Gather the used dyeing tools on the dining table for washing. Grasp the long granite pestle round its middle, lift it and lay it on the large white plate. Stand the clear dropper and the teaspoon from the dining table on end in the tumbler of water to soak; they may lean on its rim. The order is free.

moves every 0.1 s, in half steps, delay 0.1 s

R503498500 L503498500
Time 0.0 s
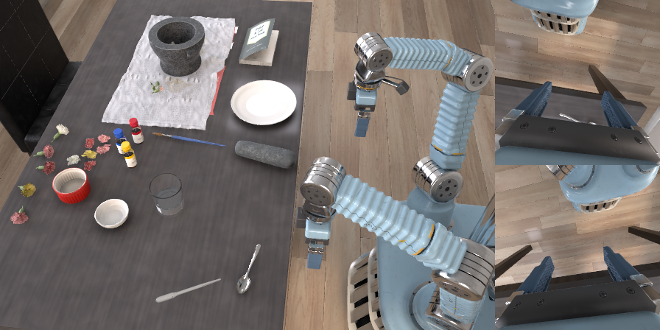C550 R570741492500600500486500401094e641714512 L531742395500600500486500401094e598714365

R503492500 L503492500
R500478500e498482499 L500478500e499482502
R500462500e500464500 L500462500e500464500
R503450500e500454500 L503450500e500454500
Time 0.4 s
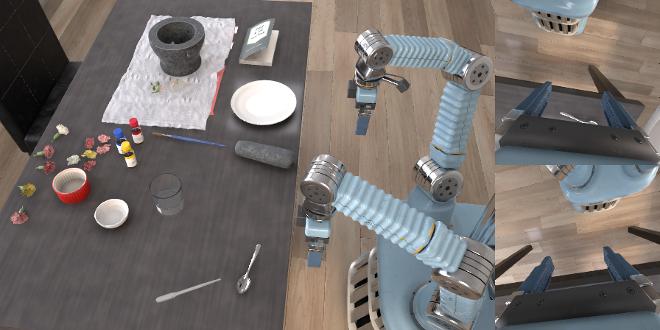C550 R570737492500600500486500401094e640711511 L530738395500600500486500401094e597711366

R503444500e496456499 L503444500e496456502
R500448500e496456499 L503446500e496458502
R500454500e498456499 L500454500e499458502
R503462500e502458501 L501462498e501458498
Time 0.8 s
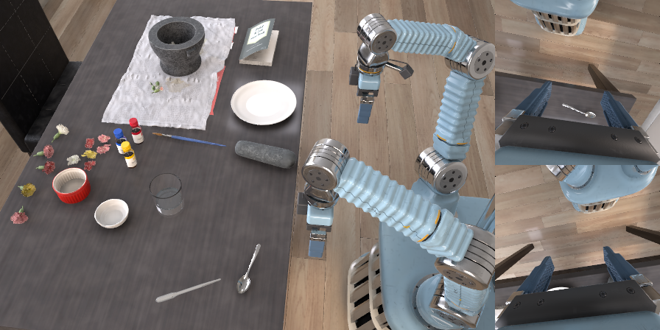C550 R570727492500600500486500401094e640701511 L531727395500600500486500401094e597702366

R503470500e506460502 L502470501e505458496
R501484498 L503484500
hold
hold
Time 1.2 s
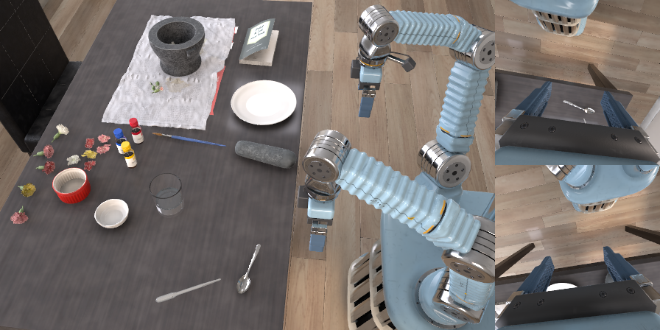C550 R570723492500600500486500401094e641696512 L531724395500600500486500401094e598696365

L500496500
hold
R500498500500500500482
R492500497
R479504494500502503500
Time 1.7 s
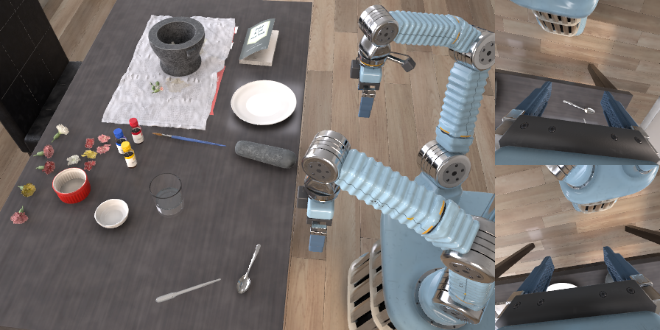C550 R570723492500600500486500401083e640696511 L531724395500600500486500401094e598696365

R457510490502506504500
R435516485502508504500
R410524479502508507500
R394530474503510510500
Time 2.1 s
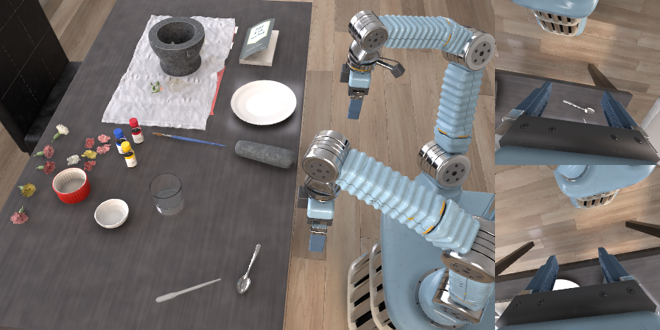C550 R559727489498600501482501402076e630695509 L530724395500600500486500401094e598696365

R382532470503512510500
R376534467503514510500
R375534469501514511500
R378534471503512512500
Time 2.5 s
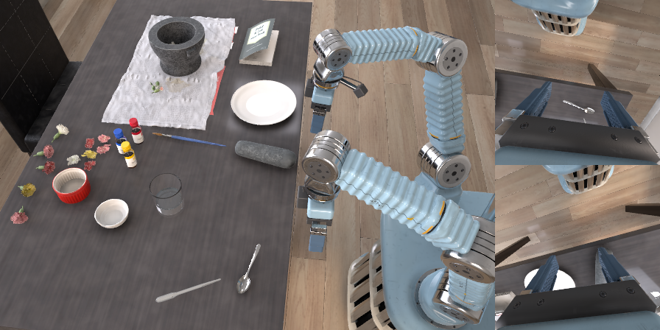C550 R533734483492600504473502404076e609698503 L530724395500600500486500401094e598696365

R387530473501510511500
R398526475501510511500
R422520480501508508500
R445514486501506506500
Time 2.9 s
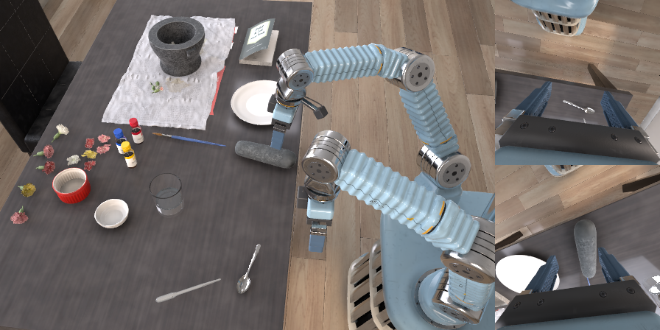C550 R511741477486599506466501406076e592704496 L530724395500600500486500401094e598696365

R469506491
R485500496
R496496499500500503500
hold
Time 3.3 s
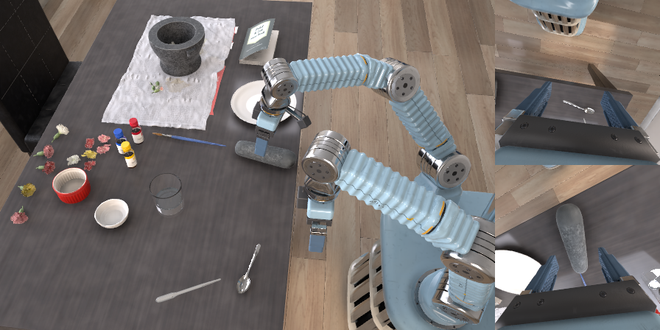C550 R504743476485599506464500407076e588706493 L531724395500600500486500401094e598696365

hold
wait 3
R504494501
hold
hold
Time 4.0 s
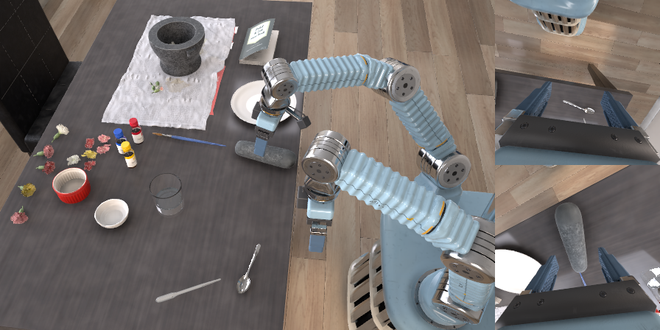C550 R504742476484599506464500407076e588706494 L530724395500600500486500401094e598696365

hold
R499508502
R498522503
R495540504
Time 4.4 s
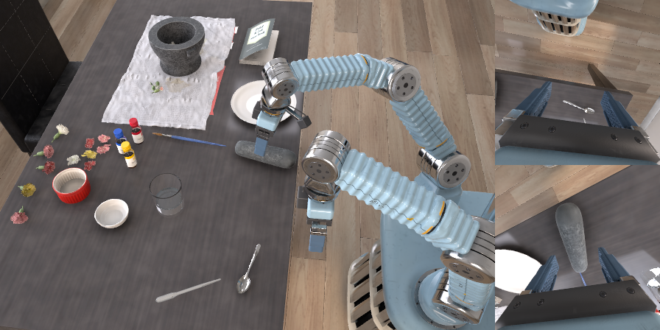C550 R504744476484599506464500407076e588706494 L531724395500600500486500401094e598696365

R492552504
R492552504499500502500
R495542504
R498524503
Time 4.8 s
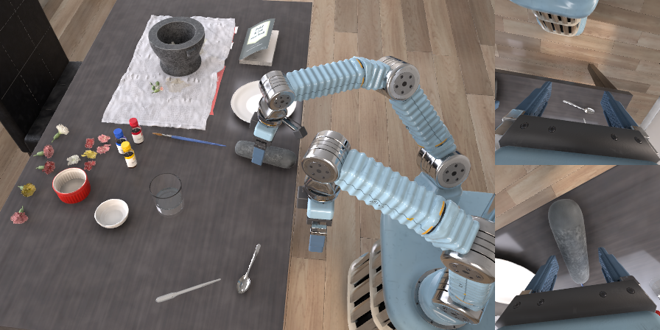C550 R502755477484598506464500407076e588706496 L530724395500600500486500401094e598696365

R499512502
R500504500
hold
hold
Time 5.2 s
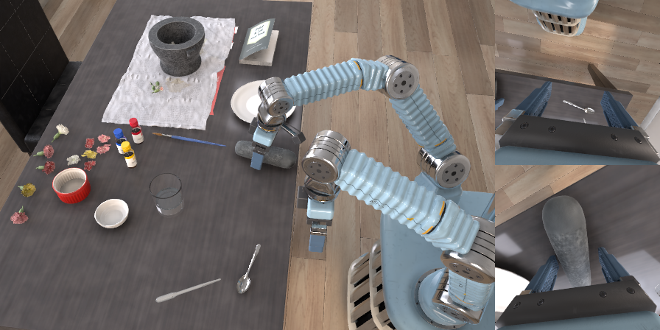C550 R502758477484598506464500407076e588706496 L531724395500600500486500401094e598696365

R503496500500500500460
R503496500500500500460
R500496500500500500460
R501496498500500500460
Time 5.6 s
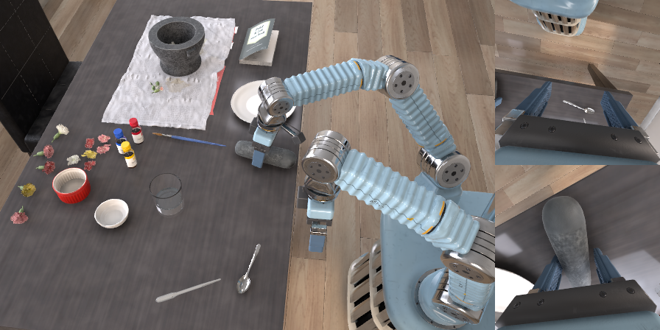C550 R502758477484598506464500407049e588706496 L531724395500600500486500401094e598696365

R500496500500500500490
R501496498500500500490
R501494498500500503490
R501482498
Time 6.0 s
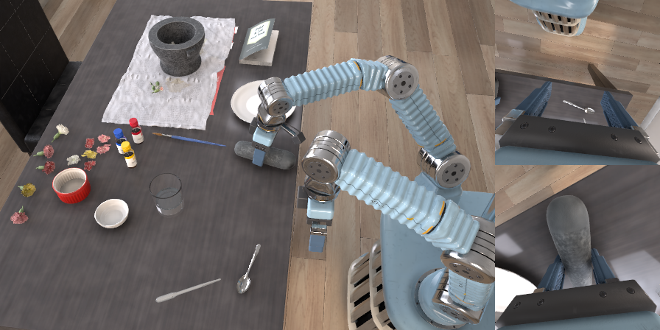C550 R502758477484599506464500407049e588706496 L531724395500600500486500401094e598696365

R502466501500500500500
R503440512500496500500
R504420528500492500500
R504432561500482500500
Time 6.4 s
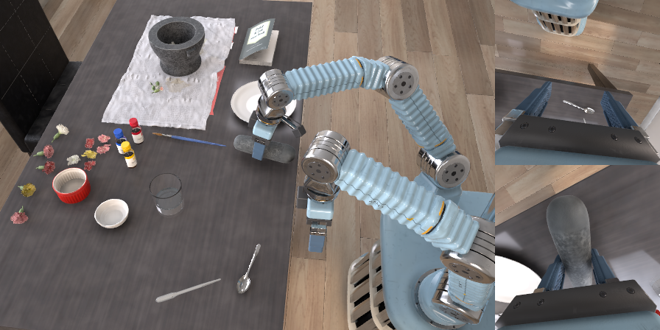C550 R502750479483598506466500406049e588706496 L530724395500600500486500401094e598696365

R502460592500472500500
R503482611500468500500
R503488614500468500500
R502492615500468500500
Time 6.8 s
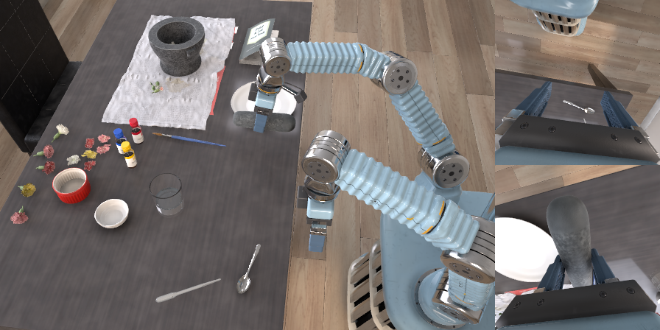C550 R502743501483598502488500401049e589708504 L531724395500600500486500401094e598696365

R502494615500468500500
R504502606502470501500
R505512592502472501500
R504528561500482500500
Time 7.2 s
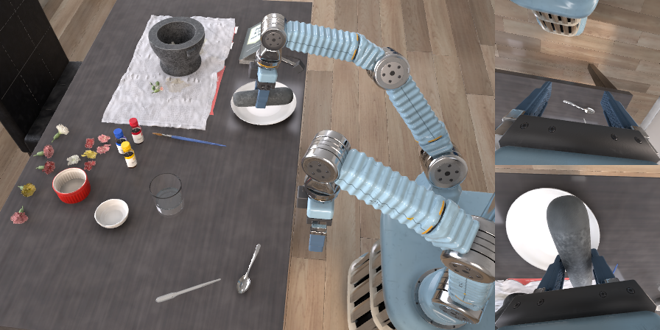C550 R502745524482598498511500401049e588712513 L531723395500600500486500401094e598696365

R502538530501492498500
R502528507
R504512501
hold
